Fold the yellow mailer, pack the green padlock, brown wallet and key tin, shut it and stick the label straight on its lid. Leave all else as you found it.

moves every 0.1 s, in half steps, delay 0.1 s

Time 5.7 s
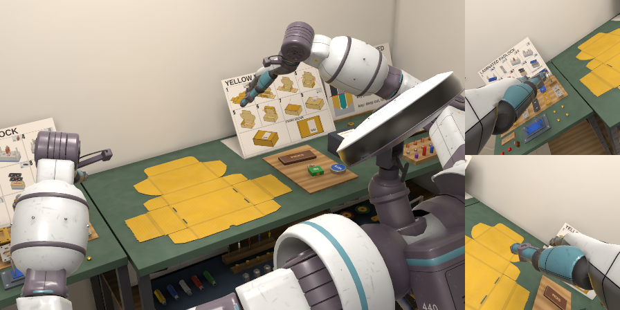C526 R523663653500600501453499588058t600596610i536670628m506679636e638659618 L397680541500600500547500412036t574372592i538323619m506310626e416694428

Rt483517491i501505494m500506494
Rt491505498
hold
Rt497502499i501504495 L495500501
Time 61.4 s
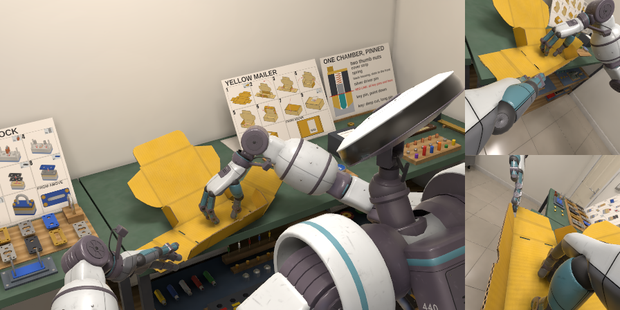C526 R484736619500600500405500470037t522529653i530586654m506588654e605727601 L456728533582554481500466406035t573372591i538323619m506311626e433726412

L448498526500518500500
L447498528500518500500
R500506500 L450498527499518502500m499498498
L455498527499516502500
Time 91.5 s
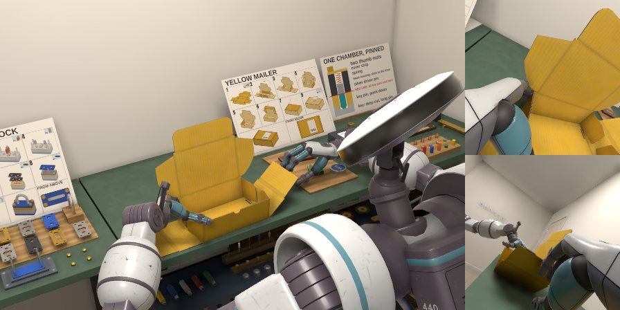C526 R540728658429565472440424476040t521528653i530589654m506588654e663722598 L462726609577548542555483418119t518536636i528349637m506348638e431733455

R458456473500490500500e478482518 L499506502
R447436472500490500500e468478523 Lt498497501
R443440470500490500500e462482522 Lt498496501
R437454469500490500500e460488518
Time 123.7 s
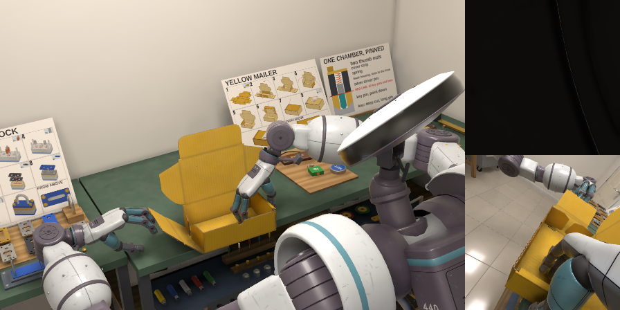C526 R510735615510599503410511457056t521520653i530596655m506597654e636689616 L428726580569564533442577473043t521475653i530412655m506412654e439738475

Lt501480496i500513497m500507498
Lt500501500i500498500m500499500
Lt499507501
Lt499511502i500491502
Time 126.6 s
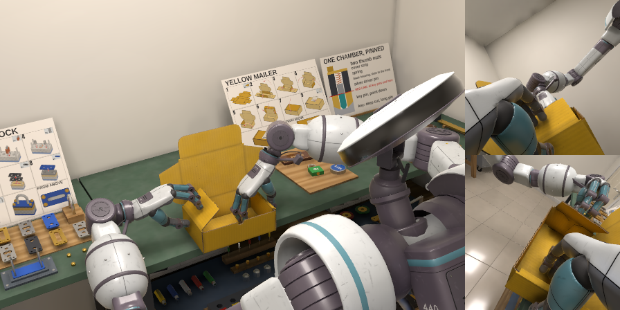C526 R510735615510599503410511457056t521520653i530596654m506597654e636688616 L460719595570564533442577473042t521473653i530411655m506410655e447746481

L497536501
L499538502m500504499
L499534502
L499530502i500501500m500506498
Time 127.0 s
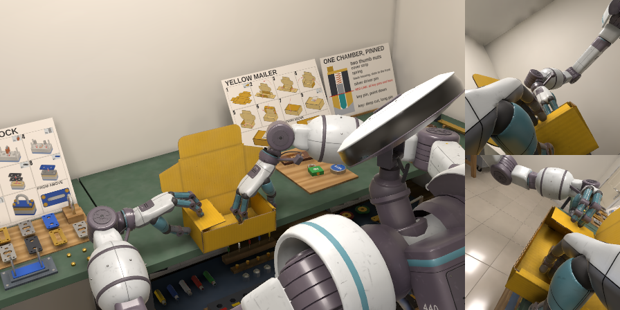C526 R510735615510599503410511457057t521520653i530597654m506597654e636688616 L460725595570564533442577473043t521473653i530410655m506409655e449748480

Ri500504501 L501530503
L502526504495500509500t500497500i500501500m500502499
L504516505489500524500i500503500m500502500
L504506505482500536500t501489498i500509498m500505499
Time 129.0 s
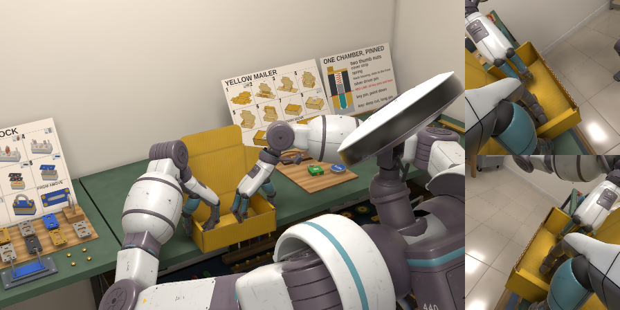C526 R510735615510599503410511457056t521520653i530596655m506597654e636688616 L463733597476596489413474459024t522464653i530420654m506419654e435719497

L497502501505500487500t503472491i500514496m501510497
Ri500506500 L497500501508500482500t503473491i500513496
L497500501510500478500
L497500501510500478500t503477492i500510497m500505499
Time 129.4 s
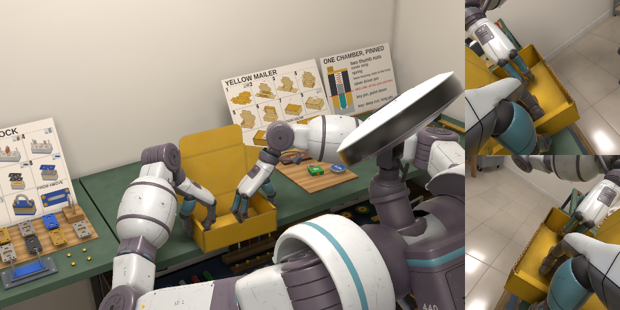C526 R510735615510599504410511457056t521519653i530594654m506596654e636688616 L462733596484599493411483458007t522455651i530428652m507427652e434721494

Ri500508501 L497500498510500478500t503478492i500509497
Ri500509501 L497500498510500478500i500509497m500504499
L497500498508500477500t503478492i500510497m500505499
Rt500502500m500500501 L497500501507502483500i500511496m500506498
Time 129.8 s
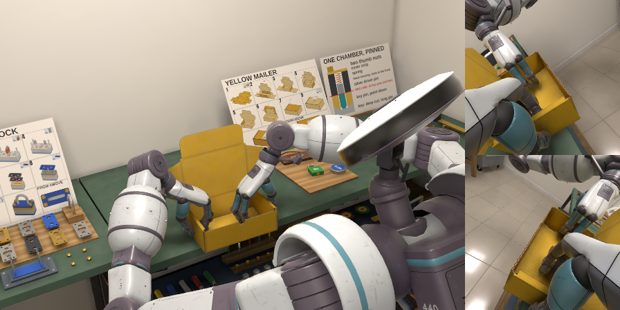C526 R510735616510599504410511457057t521518654i530594654m506596654e637688616 L461733596499600500410499457004t522452651i530428652m506427652e434724490

Rt500503499i500510501 L499500502503500490500i499512496m500507497
Lm500508497
L501502503501500498500
Ri500510501 Lt503479492
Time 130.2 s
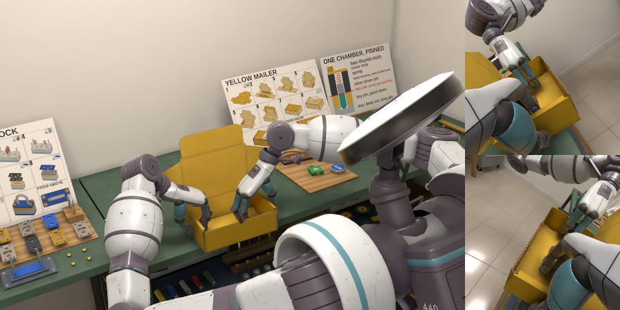C526 R510735616510599504410511457057t522519653i530595655m506596655e637688616 L461733596504600502410505457004t522452651i529428653m506427653e435726488

Rt500503500
L501502503
L502502504499500502500
L504502505495500509500
Rt499503500 L506504506489500519500
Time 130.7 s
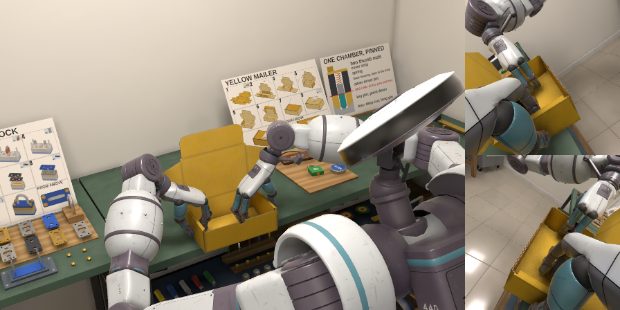C526 R510735616510599504410511457057t522519653i530596655m506596655e637688616 L461733596503600502409504458004t522452651i529428653m506428653e435726488

Ri499510500 L508506507488500525500
Rt499504500m501500500 L508508507487500527500
Rt500504500 L509510505487500527500
Ri500509500 L508512507488500525500
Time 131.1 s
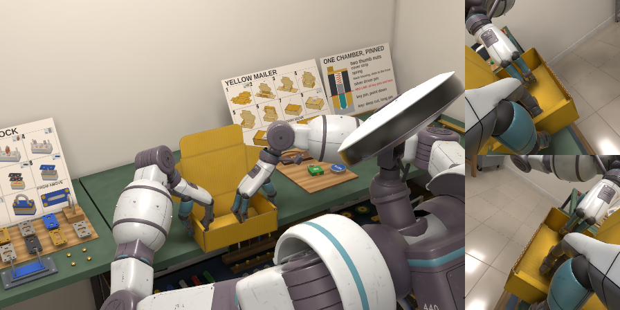C526 R510735616510599504410511457057t521519653i529597654m506596655e637688616 L462733596486599494410485458004t522453652i529429653m506428653e434722492

L504512505492500518500t503476491m500507497
hold
Ri500508501 Lt503475490i501509497m500506497
Rm499500500
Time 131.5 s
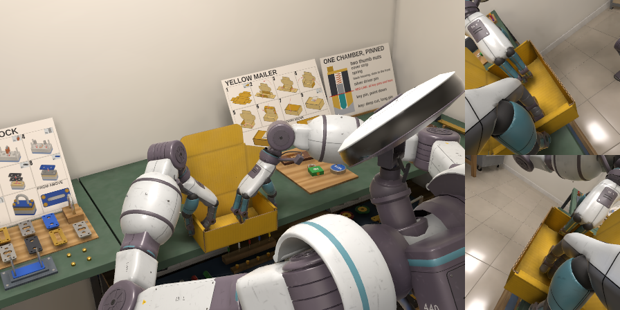C526 R510735616510599504410511457057t521520653i530598654m507597654e637688616 L462733596476597490413474459004t522454652i529430652m506429652e434719496

Ri500507501
R492514509 L497508510
R483510525502498497500 L490504522498498499500
R473510547502496497500t500503500i500507501 L479502541498496499500
R461510568501494498500 L472502558500492500500
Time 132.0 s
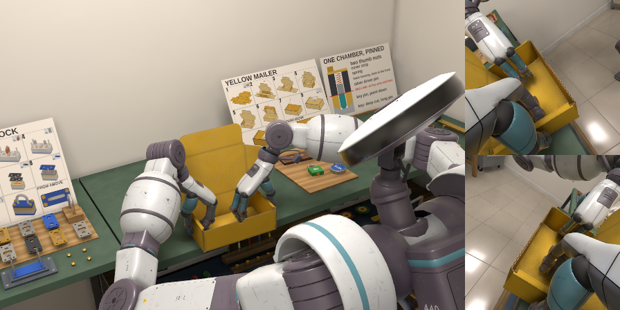C526 R509735618511599504411511456057t522520653i530598655m506596655e635688616 L461733598477597489413474458005t522454652i530429653m506429652e435719497

R462510570503494499500i500505500 L471502562500492500500
R468512560504494498500i499503500e451494502 L477502552500494500500
R477510540e467490502 L485502535
R488510521t498503499i499502500 L495502518502498501500
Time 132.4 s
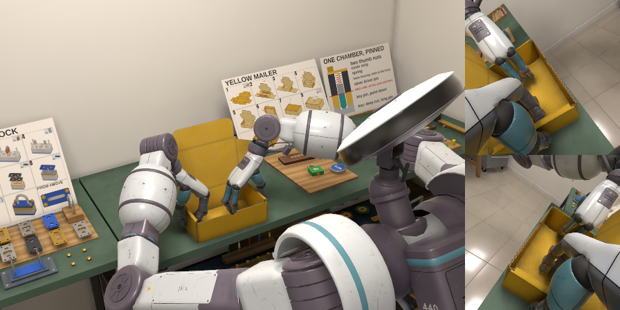C526 R502735630510599504413511452058t522519654i531599655m506596655e626688617 L455733608478597487415474455005t522454652i530430653m506429652e437715505

hold
Ri498501500
hold
Rt500506500i499498500m500498500 Lt501480493i499506498m501505498
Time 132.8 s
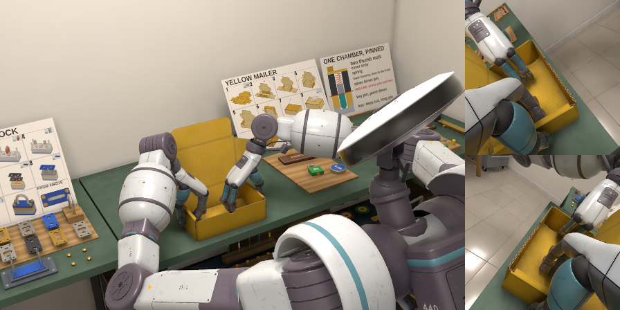C526 R502735631510599504413511452059t521518653i530599655m506596655e624687617 L455733609478597488415474454005t522454652i530430653m506429652e437715506

Rt501509499i500495499m500497499 Lt500493498i500502499m500502499
Rt501510499i500494499 Lt500501500i500499500m500499500
Rt500509499
Rt500507499i500498500 Li500499500m500499500
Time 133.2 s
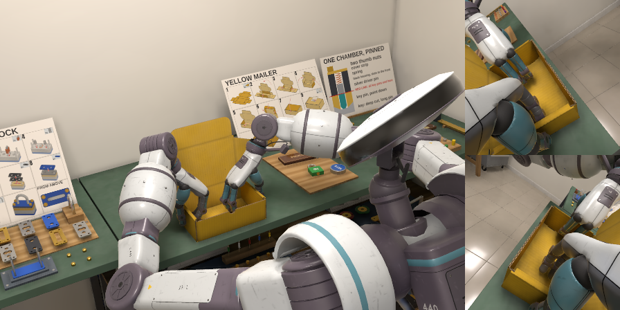C526 R502735632510599505413511452055t522520653i530596654m506594654e624687617 L455733610477597488415474454008t522457653i530429653m506428652e437715506

Rt500505500i500500501m500501501 Lt500499499i500499500m500498500
Rt500503500i500501501 Lt500501499i500497500m500497500
Rt499502500 Lt500506500i500494501m500494501
Ri500502500m500501500 Lt500507500i500493501
R499510502t499502500 Li500495502m500496502
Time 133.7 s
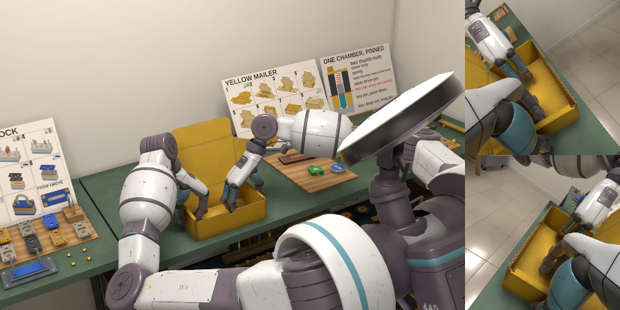C526 R502735632511599505413511452055t522519653i530595654m506595654e624687617 L455733610477597488415474454014t522460652i530425653m506425652e438715506

R501508503t500504500i500501500 L497500501t500502500
R508494507500500500500t500513499i499495500m500497500 L497488501502500497500t500500501m500498501
R516480512499500502500t501524496i499488499m500494499 L497474501505500491500
R522466515498502503500t502530493i499482497m500489498 L499464502506502490500
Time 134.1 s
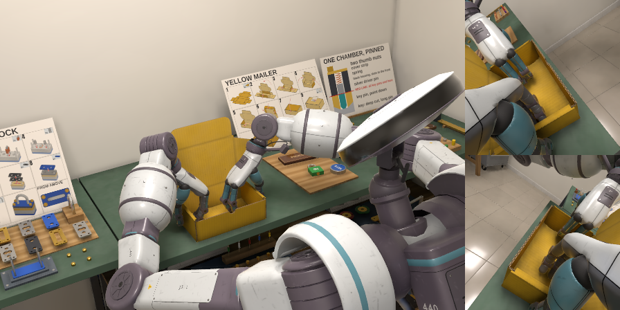C526 R502735632510599505413511452052t522522653i530595654m506595654e624687617 L455732610478597488415475454024t522465653i530420655m506420654e437715506

R521460512497502505500 L500462500504502489500
R517456510497502505500t501517495i500487497m500489498 L500460500504502489500
R512456507497500505500t500512497i500491499m501491499 L498462499506502490500t500497499
R506456506497500505500t500510498i500492499m501492499 L498464499506500490500t500496499
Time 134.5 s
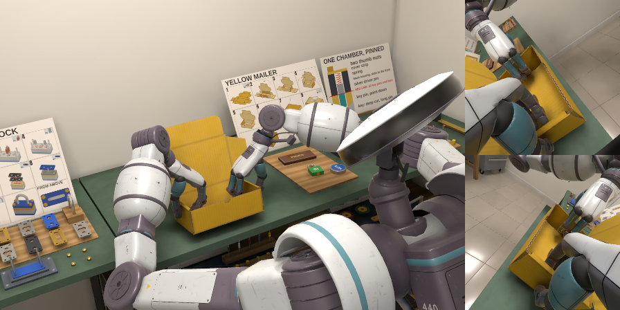C526 R506728634507600503412508453011t524549648i529577651m506583652e629686617 L455725610486599492413484454026t521467654i530420655m506420654e437713506

R502456504497502505500t501511497i500491498m500494499e508480502 L497466498506500490500
R502456504498502503500m500495500 L493466496505502487500
R506458506498502503500t501507499i500494499 L490468494505502487500
R516472512497502505500t501502501i500496500m500498501 L481482489504502489500t500498499
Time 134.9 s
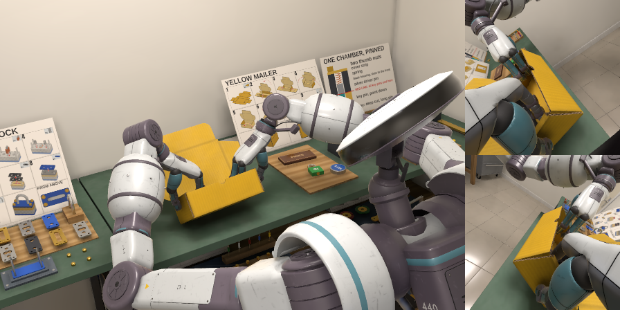C526 R507719635504600501411504454005t523550649i529575652m506576652e631682618 L455717610493600497412492454024t521464653i530420655m506420654e436712506

R524486518497502505500t500498501i500499500m500499500 L476494486505500491500t500501500
R521496516t500496501i500501500m500501500 L481502489503500495500
Rt499493502i500501500
Rt499488503i500500501m500499500 Lm500505499
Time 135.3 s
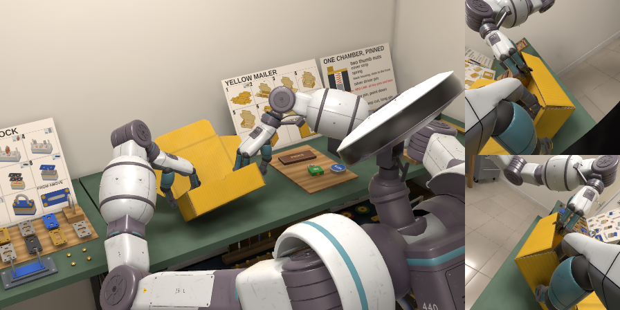C526 R510715637501600499411500455011t523549650i529579654m506580655e634682617 L452715608500600500411500455028t521464653i530415656m506415655e435713504

Rt499489503i500499501m500499500 Li499507498m500506498
Rm500498499 Li499508498m500507498
Rt500497500i501496499m500496498 L494502499i499508498m501507498
Rm500494498 Li500508498m501507498
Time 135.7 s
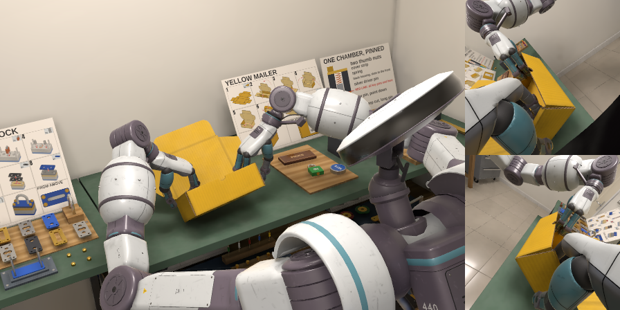C526 R510715638501600499411500455027t521537654i530584656m506584656e634682617 L452715608500600500411500455028t521464653i530416655m505417655e435713503

R500500500500500500500i500494498m500493498 L500500500500500500500i500508498
Ri500493498m500493497 Li500509498m500507498
Rm500492497 Lm500507498
Ri500494498 Li500507498
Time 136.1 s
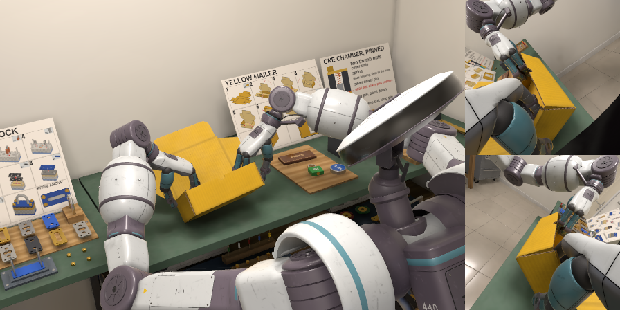C526 R510715637501600499411500454026t521536653i530582655m506583655e633682617 L452715608500600500411501455025t521464653i530419655m506419654e435713504

Ri500494498m500493497 Li500507498
Ri500494498m500493497
Ri499493499m500492498
R508502507 L489500496
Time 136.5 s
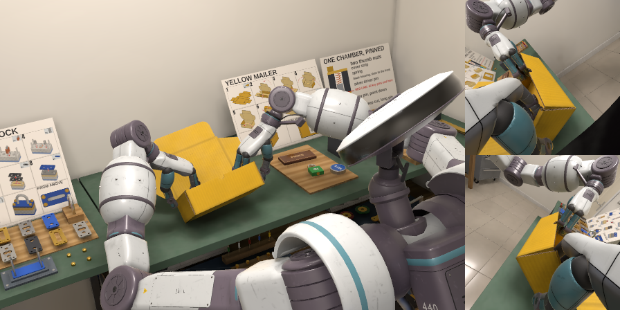C526 R509715637501600499411500454025t521536653i530581654m506582654e633682617 L452715608501600500411501455024t521464653i530420654m506420654e435713504

R509504508502502501500m500492498 L485500494499498502500
Rm500492497
Ri500492498m500491496
Rm501490496 L491502495i499510498
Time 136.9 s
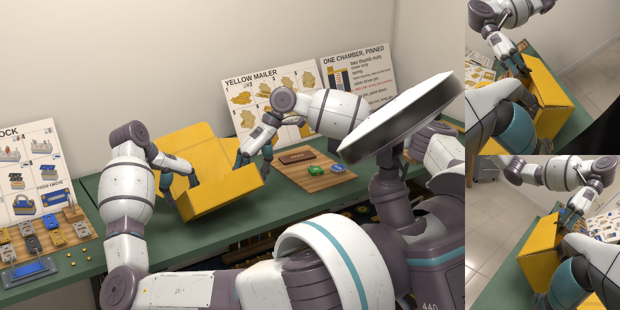C526 R510715637500600499411499455026t521536653i529582655m505583655e634683617 L452715608500600500411501455026t521464653i530417655m506418655e435713503

Ri500491498
Rm501489496 Li500511498m500508497
R511510501i500490498 L493504492
R513520498m500488495 L496508486i500512497m500509497
R515530495i500490497 L498510480
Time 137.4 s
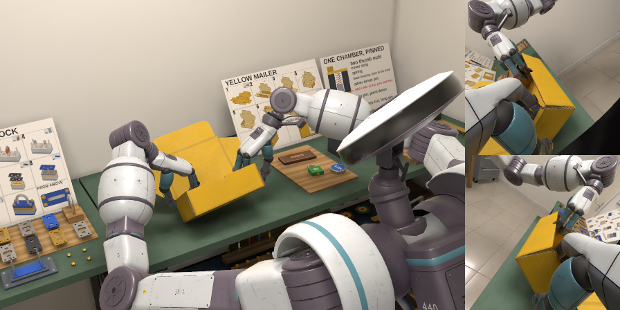C526 R510716637500600499411499455026t521536653i530582655m506583655e634683617 L452715607500600500411501455026t521464653i530417655m506418655e435713503

R514534492i500490497m500488495 L498512476i499513496
R512536495i500490497 L496514479m501510496
R511534501i500490497m501488496 L492518486i500514496
R508532509 L489520491m501510497
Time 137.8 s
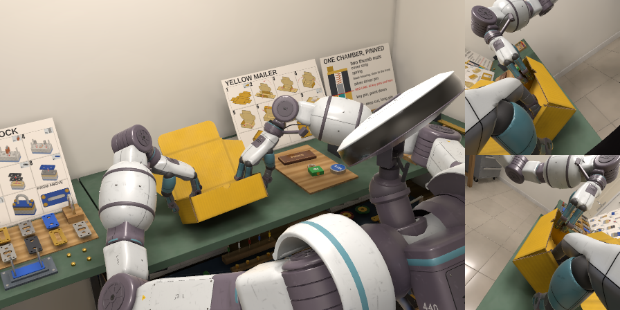C526 R511722634499600500411499455025t521536653i530581655m505581654e637686617 L454716604500600501411501455026t521464653i529418655m506418654e434715500

R506528513i500490497m501488496 L487524495i500514496
R504526514i500489497 L483526497
R503524515m500487496 L481528501i500515495m500510497
R504524516e500500500 L483526502m500511497
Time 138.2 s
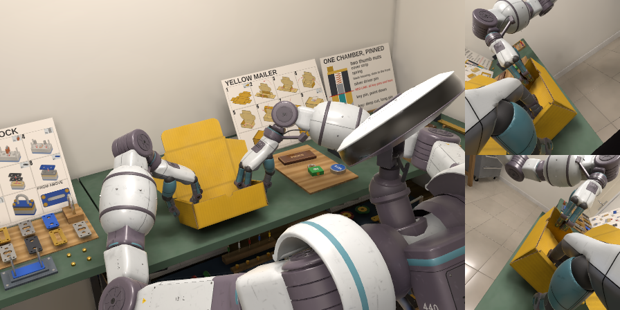C526 R510726635499600500411499454025t521536653i530581655m506581654e636688616 L453720604501600501411501455026t521464653i530418655m506418654e435717499

R506522517 L483526502
R506522517 L484522500
R506522517i499488496m501486496 L484522500i499515495
R507522516 L484522500
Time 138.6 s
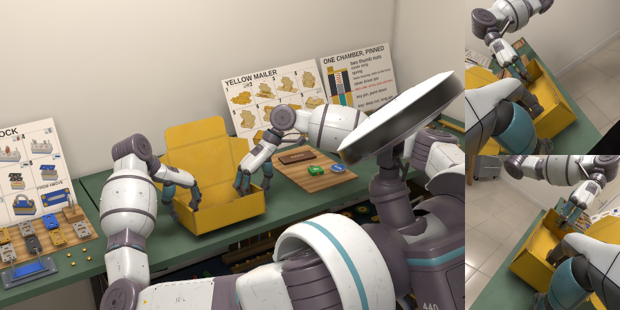C526 R509729636499600500411499454025t521536653i530582655m506582654e635689616 L453723605500600501411501455025t521464653i530419655m506419654e435718499

R508522514i499487496 L485520498
Rm500486496 L486514497i499515496
Lm501511498
R508506507 L492504498
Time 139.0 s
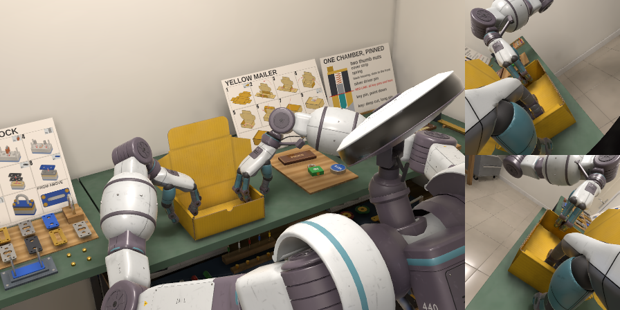C526 R508731637499600500411499454025t521536653i530581655m506581654e634691616 L452726606500600501411501455025t521464653i529419655m505419654e436719498

R501508503i500487496 L502504501
R493506500i500487496 L507504504i500516495
R489506499 L510504506i500513496m500509497
R492504498 L506502506m500506497
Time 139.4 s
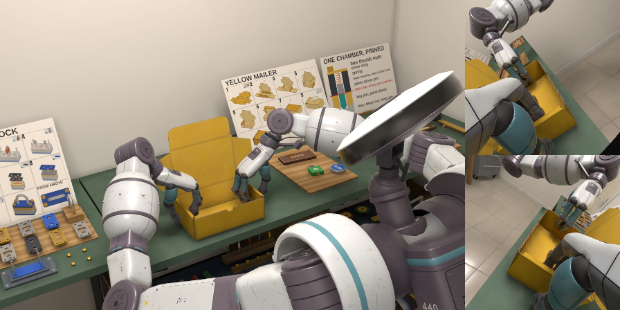C526 R507732636499600500411499455018t521536653i530575653m506575653e633691616 L454726606500600501411500455019t521464653i529425653m506425654e436720499

Ri499496499m500496499 Li501507498m500502498
Ri500499500m500499500 Li501503499m500499500
Ri500501501m500501501 Li501501499m500497500
Ri500503501m501503501 Li500499500m500496501
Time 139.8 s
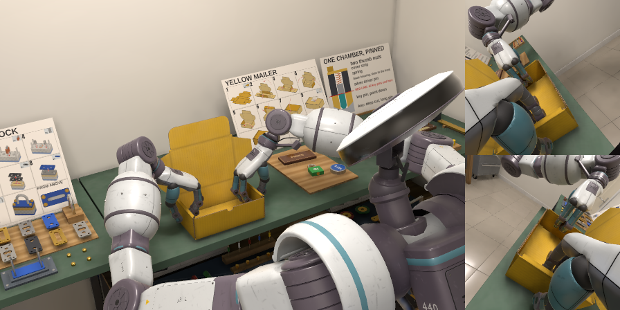C526 R506732636500600500411500455015t521536653i530572652m506572652e632691616 L455727607500600500411500454016t521464653i530428653m506427652e437720500

Rt500499500i500505501m501505501 L498500499t500501500i500497500m500494501
Rt500496500i500509501m500509501 Lt500504500i499493501m500491502
Ri500509501m500509501 Li499492501
Rm499507501 Li500492501m500495501
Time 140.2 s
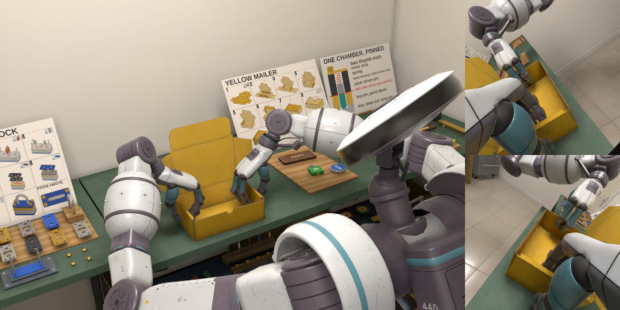C526 R506732636500600500411500455025t521534653i530579654m506579654e632691616 L454727607500600500411500454025t521466653i530423653m506419654e436720500

Li500495501
Li500497501
hold
L498500499
L497500498
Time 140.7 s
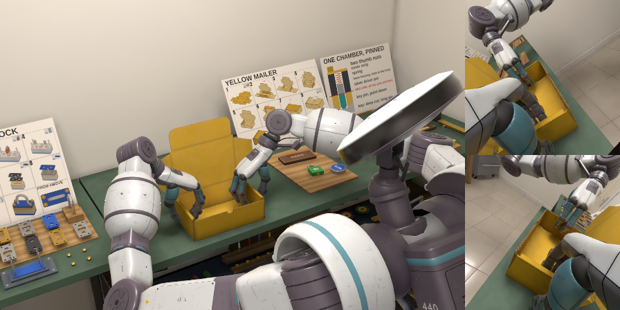C526 R506732636500600500411500455031t521532653i530584654m506584654e632691616 L455727607500600500411500454032t521468653i530416655m506416654e436720500

hold
hold
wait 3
L501500498
hold
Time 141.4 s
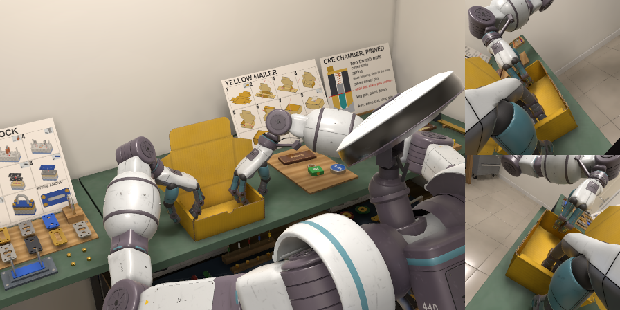C526 R506732636500600500411500455031t521532653i530584654m506584654e632691616 L454727607500600500411500454032t521468653i530416655m506416654e436720499

L501498498
hold
hold
hold
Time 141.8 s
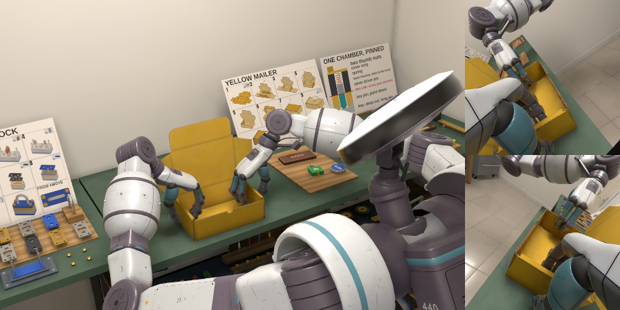C526 R506732636500600500411500455031t521532653i530584654m506584654e632691616 L454726606500600500411500454032t521468653i530416655m506416654e436720499

R497478501 L497486505
R497456501 L495470509500502500500
R499442502e496466507 L496458511
R502446501 L496458511
R499444502 L494460510
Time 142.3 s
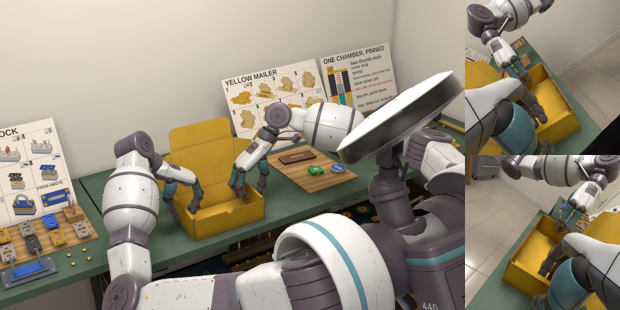C526 R506726636500600500411500455031t521532653i530584654m506584654e632688617 L453722608500600500411500455032t521468653i530416655m506416654e436717502

R501448503500502500500 L491464508500502500500
R514462508 L479478500
R529480514 L473492491
R525494512 L478500490
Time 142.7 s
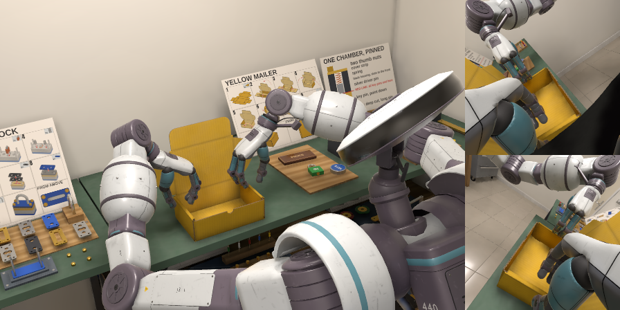C526 R507716637500600500410500456031t521532653i530584654m506584654e632683617 L451715609500600500410500456032t521468653i530416655m506416654e436712505

R510498506 L491500495
hold
hold
hold
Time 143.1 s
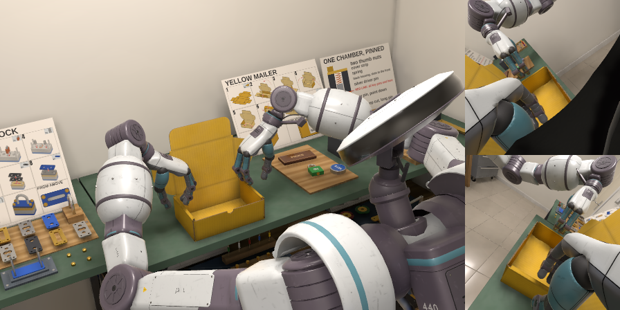C526 R510715638500600500410500456031t521532653i530584654m506584654e634683617 L449714608500600500410500456032t521468653i530416655m506416654e435712504

R500510500 L500508500
R500518500 L500518500
R500526500 L500526500
R499524502 L497524501
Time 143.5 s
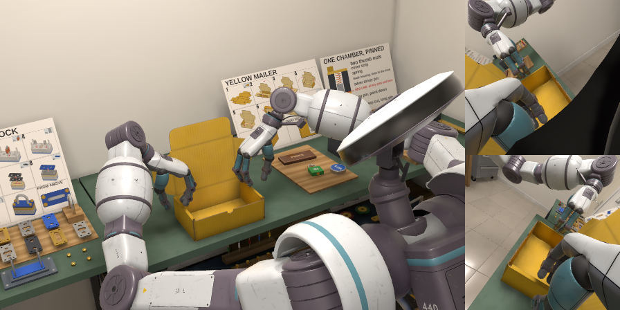C526 R510716638500600500410500456031t521532653i530584654m506584654e634684617 L449716608500600500410500456032t521468653i530416655m506416654e435713504

R500520500e503502499 L498522499
R501522503 L498526499
R501528503 L497532501
R501532503 L497536501m500497503
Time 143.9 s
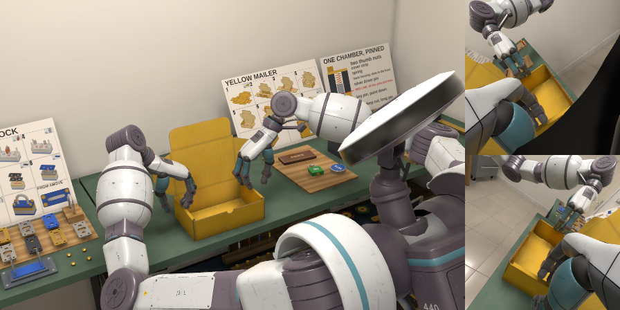C526 R510719638499600500410499456031t521532653i530584654m505584653e635684617 L449718608500600501410501456031t521468653i530416655m506418652e435714503

R498530503m501502503 L498536503
R495528501 L501534505i501499500m499494504
R491528499m501503504 L503534506m499493505
R489526499m500505505 L507534508i501498501m499491506
